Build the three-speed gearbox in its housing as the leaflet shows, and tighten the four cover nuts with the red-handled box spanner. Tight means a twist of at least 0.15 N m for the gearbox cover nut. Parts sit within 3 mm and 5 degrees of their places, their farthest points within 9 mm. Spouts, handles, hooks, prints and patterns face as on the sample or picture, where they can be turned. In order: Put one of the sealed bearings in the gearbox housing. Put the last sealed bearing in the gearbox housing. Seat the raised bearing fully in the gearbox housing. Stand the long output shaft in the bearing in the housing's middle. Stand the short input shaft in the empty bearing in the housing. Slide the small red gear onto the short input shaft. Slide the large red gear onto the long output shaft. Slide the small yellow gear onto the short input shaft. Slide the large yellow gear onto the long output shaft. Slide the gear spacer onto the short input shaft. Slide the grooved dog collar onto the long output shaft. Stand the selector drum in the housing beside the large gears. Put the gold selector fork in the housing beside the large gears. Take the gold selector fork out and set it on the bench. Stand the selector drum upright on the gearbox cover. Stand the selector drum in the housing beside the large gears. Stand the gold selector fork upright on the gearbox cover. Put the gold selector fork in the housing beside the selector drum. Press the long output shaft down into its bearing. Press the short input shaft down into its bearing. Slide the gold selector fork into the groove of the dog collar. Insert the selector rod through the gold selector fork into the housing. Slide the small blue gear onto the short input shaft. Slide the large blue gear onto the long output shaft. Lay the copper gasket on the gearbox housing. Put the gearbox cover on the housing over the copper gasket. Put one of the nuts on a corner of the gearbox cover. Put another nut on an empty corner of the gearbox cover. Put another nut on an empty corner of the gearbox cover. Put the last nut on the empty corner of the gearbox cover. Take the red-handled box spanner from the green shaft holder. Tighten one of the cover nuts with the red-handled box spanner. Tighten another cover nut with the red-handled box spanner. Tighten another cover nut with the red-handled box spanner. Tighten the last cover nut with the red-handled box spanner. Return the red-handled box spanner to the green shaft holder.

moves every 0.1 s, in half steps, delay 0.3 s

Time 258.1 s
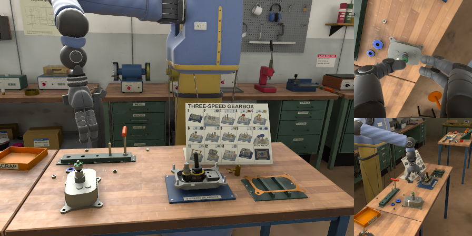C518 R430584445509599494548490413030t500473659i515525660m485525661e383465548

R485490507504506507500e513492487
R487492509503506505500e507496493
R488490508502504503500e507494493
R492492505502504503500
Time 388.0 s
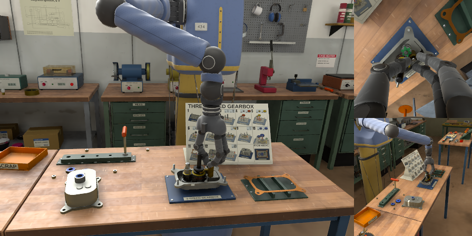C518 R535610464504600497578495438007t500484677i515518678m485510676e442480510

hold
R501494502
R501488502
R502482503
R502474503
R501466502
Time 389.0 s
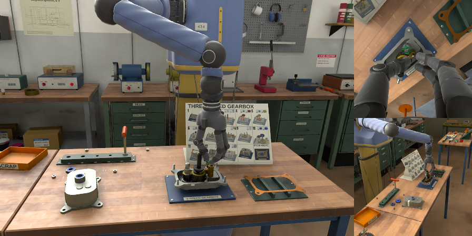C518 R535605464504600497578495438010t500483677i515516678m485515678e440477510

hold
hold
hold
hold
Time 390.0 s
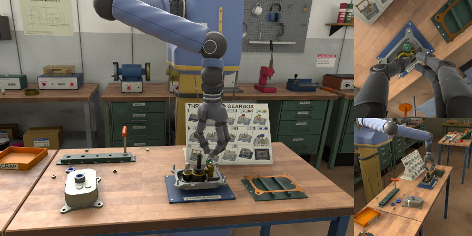C518 R535598464504600497578495438010t500483677i515516678m485515678e439474510

hold
Rt500496501i500503501m500504501
Rt500478506i500521506m500522506
Rt500452507i500545506m500545506
Rt500440501i500559502m500559502
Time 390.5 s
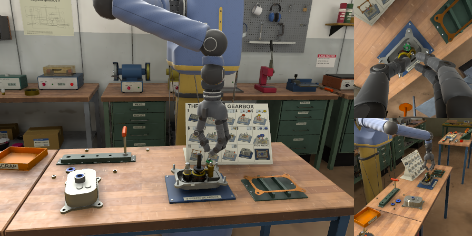C518 R535597464504600497578495438010t500483677i515516678m485515678e439473510

Rt500449494i500550495m500550495
Ri500535493m500535493
Rt500483495
Ri500508497
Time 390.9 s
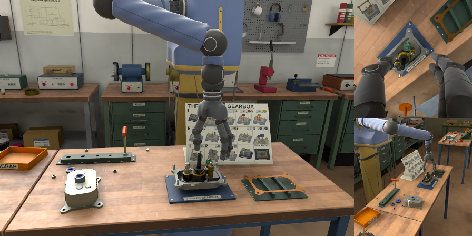C518 R535597464504600497578495438113t500430683i515566685m485565685e439473510

hold
R488494500500506500500t500509500i500492500m500492500e492494503
R461488499500516500500t500514500i500489500m500488500
R427488497500530500500i500489499
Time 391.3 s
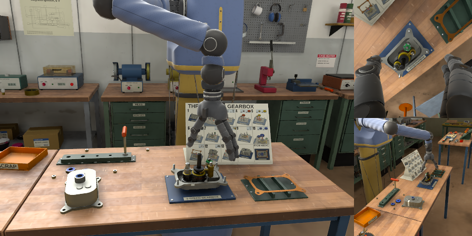C518 R535597464504600497578495438152t500406677i515590678m485590679e439473510

R392498498501548502500t500509499i500490499m500491499
R373510503501562502500t500507499i500489499m500490499
R370514505501570502500t500507500i500488500m500490499e414520544
R370516508503576501500t500506500i500487500m500489500e416514547
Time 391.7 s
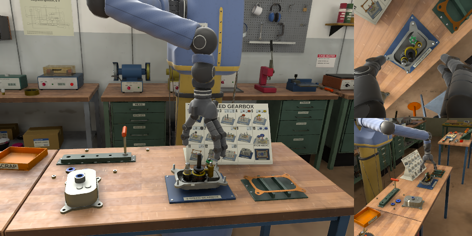C518 R523596463504600497567495426135t500420677i515578678m485578679e432472513

R374514512503578501500t500507500i500487500m500488500e420516549
R372516516501580502500t500507500i500487500m500487500e420524554
R370516517501580502500t500508500i500487500m500488500e421520558
R372518519503574501500t500509500i500487497m500488500
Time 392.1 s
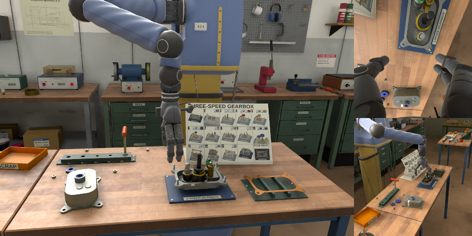C518 R495600464501600498519497402113t500428677i515563678m485565678e412475523

R371518521503568501500t500509500i500488492m500488495
R373518525502556499500t500510500i500487485m500488490e429512567
R373520528500544500500t500510500i500488485m500487483
R376522530500528500500t500510500i500489491m500488487
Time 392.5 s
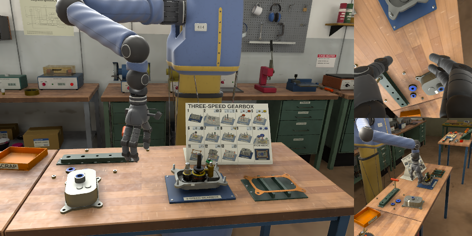C518 R466604468500600499462499407087t500438677i515547676m485550678e394479536

R379524533t500512492i500497496m500490492
R375528535t500512487i500497499m500497498e449502564
R376530537t500512483i500497499m500496499
R382534538t500511489i500497500m500498500
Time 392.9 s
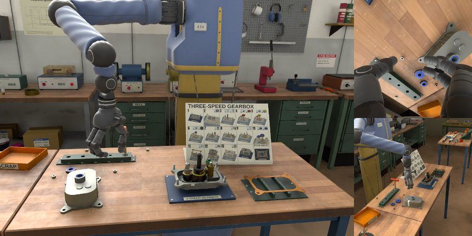C518 R439609473501600500437501422059t500450677i515532661m485533661e379482552

R385542543t500508495i500499500m500499500
R397550540t500498504i500498499m500497499e473512546
R420558535t500494503i500499500m500499500
R450550523t500500498
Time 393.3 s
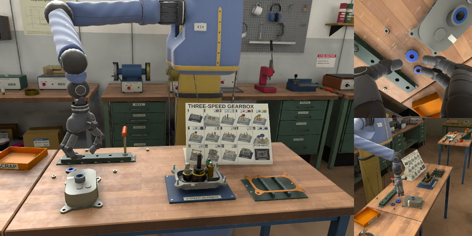C518 R412617481501600500438501422040t500467659i515529660m485529660e368482567

R480534513
R498514504t500504497
Rt500503499
Rt500503500
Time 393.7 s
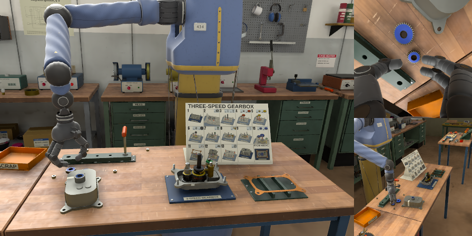C518 R396629487501600500438501422040t500465660i515528660m485528660e364485575

hold
hold
hold
hold
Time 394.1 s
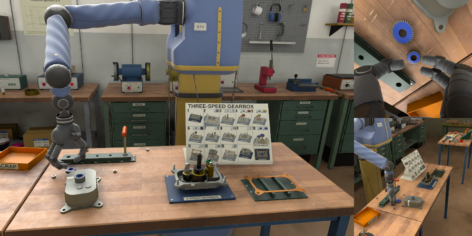C518 R396630487500600500438500422036t500469659i515528660m485528660e364486575

hold
hold
hold
R503496501
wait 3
R506506498
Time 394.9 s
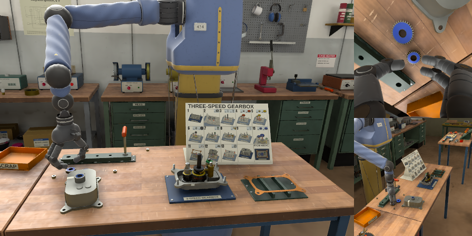C518 R396630487500600500438500422036t500470659i515528660m485528660e364486575

R508516495501502502500
R507518496
R504516500
R502510503
R502504503
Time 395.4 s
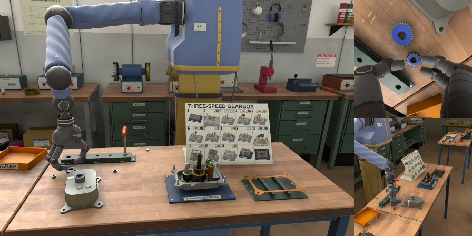C518 R397632486500600500437500422036t500470659i515528660m485528660e365487573

R501498502
hold
hold
hold
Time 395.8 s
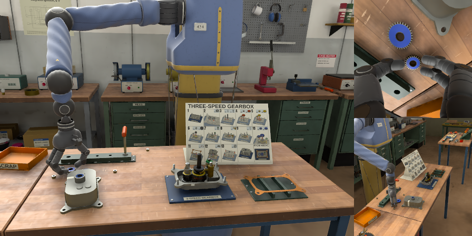C518 R397635486500600501437500422036t500470659i515528660m485528660e366489572

Rt500505500i500495500m500495500
hold
Ri500495500m500495500
Rt500503500i500495500m500495500
Ri500495500m500495500
Rt500499500i500495500m500499500
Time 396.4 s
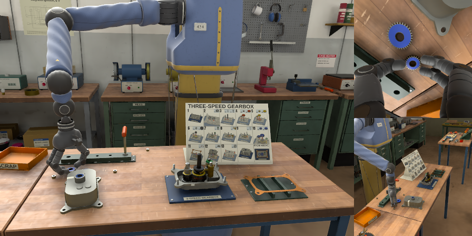C518 R397635485500600501437500422029t500473659i515525660m485525660e366489572

Rt500502498i500498499m500498499
Rt500506496i500496497m500495497
hold
hold
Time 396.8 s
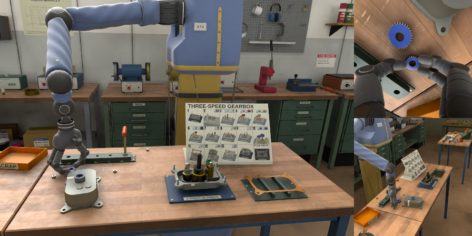C518 R397635485500600501437500422024t500474659i515520661m485521660e366489572

Rt500508497i500494498m500493498
hold
hold
Rt500509496i500494497m500493497
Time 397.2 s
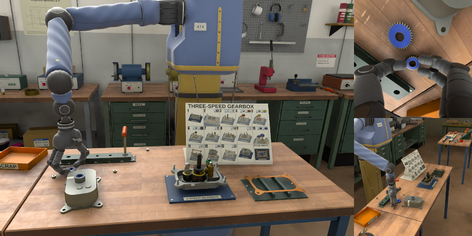C518 R397635485500600501437500422024t500474659i515521660m485521660e366489572

hold
Ri500493497
Rm500492497
hold
Rt500510495
R504492502i500493496
R504480502m500492496
R518462498498496501500i500492496
R546444494500492500500e506480487
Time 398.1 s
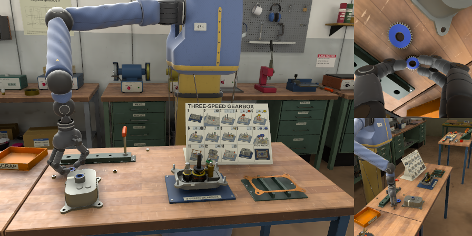C518 R397635485500600501437500422024t500474659i515521660m485521660e366489572

R580438487500488500500t500511495m500491496e517480468
R606442479500484500500e527488454
R620452475500480500500e537496443
R624460475500478500500e543494437
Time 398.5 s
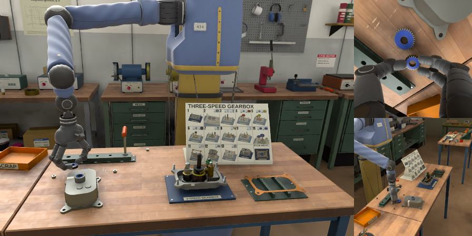C518 R402628485500600500439500421024t500474659i515521660m485521660e366486572

R622466476500478500500
R623468477502476499500
R625470476502476499500
R625472476500476500500e565494427
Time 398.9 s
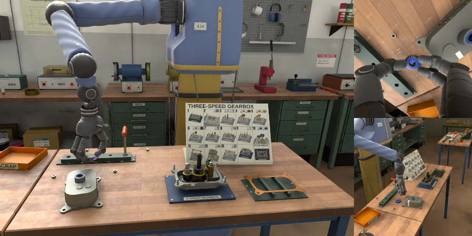C518 R426618479500600499451499413024t500474659i515521660m485521660e372483561

R627474475500474500500
R627474475500474500500
R623478477500478500500e575504435
R628476477499478498500e581498433
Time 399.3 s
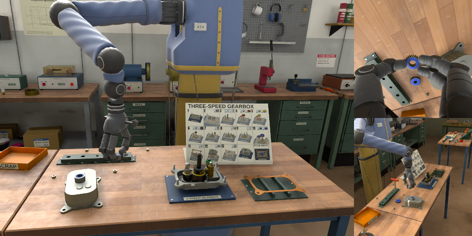C518 R452613474500600500467500406024t500474659i515521660m485521660e384482547

R625478476500480500500e586496435
R625480476500482500500e592498436
R616482477500486500500
R602490481499490498500
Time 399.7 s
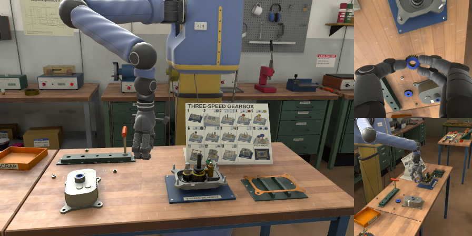C518 R479608468500600500485500401024t500474659i515521660m485521660e401481532

R573498488499494498500
R540504496
R516504499
R506500501
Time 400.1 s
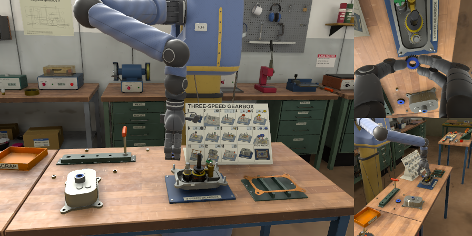C518 R504605463500600500496500400024t500474659i515521660m485521660e419481520

hold
hold
hold
hold
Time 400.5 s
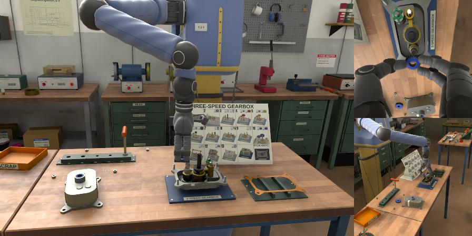C518 R510607462500600500497500400024t500474659i515521660m485521660e424483517

hold
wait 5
R510498501
R521498499
R525498498
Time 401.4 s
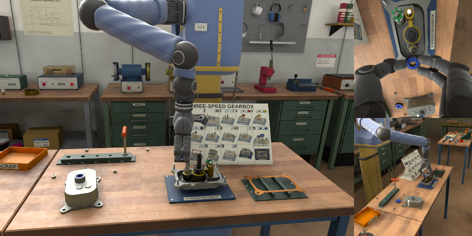C518 R510607462500600500497500400024t500474659i515521660m485521660e423483517

R522500500
R516502502
R508504502e513500494
R504506502e509504496
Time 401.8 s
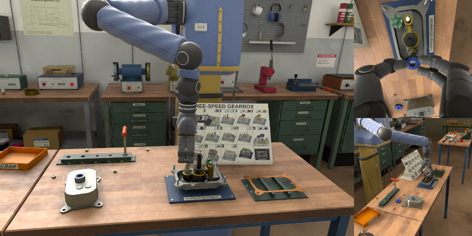C518 R513607461500600500497500400024t500474659i515521660m485521660e426483516

R502506503e506510498
R501508502e506512498
R501508502
hold
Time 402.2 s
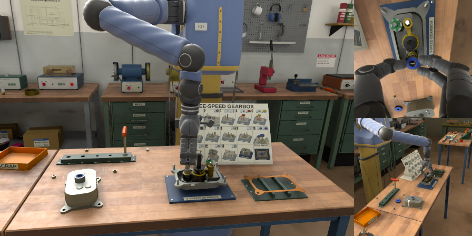C518 R515609461500600500497500400024t500474659i515521660m485521660e428484515

hold
hold
R501504502
R502514503501500502500
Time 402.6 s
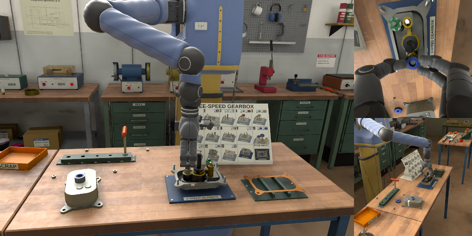C518 R515611461500600500497500400024t500474659i515521660m485521660e428485515

R502516503
R501510502
R501502502
R502498503
hold
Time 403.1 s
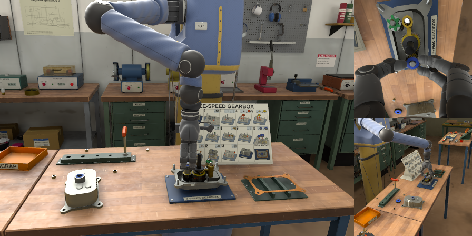C518 R515613461500600500497500400024t500474659i515521660m485521660e430487515

hold
Rt500506497i500496498m500496498
Rt500500499i500499500m500499500
Rt500498500i500502500m500502500
Rt500497500i500503500m500503500
Rt500496500i500506500m500505500
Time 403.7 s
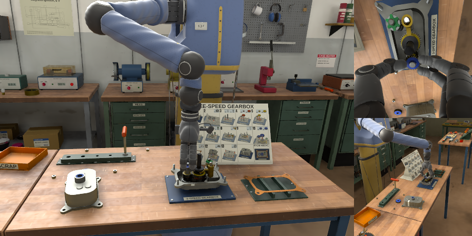C518 R515614461500600500497500400024t500474659i515521660m485521660e430487515

Rt500490501i500513500m500512500
Rt500491500m500511500
Rt500494500
hold
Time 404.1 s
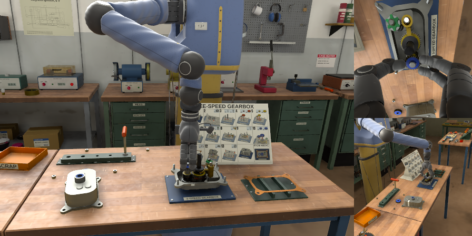C518 R515614461500600500497500400029t500472659i515523660m485524661e430487515

hold
hold
hold
R501490502
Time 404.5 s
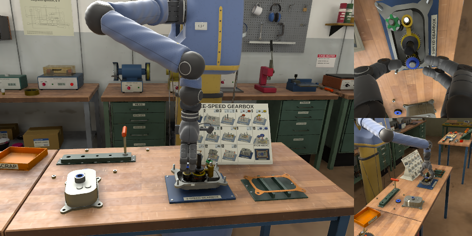C518 R515614461500600500497500400049t500463659i515535661m485534661e430487515

R501478502
R493466504500498500500
R481460507500494500500
R452472514500482500500e457478518
R417498523500468500500e437480529
R391518527500456500500
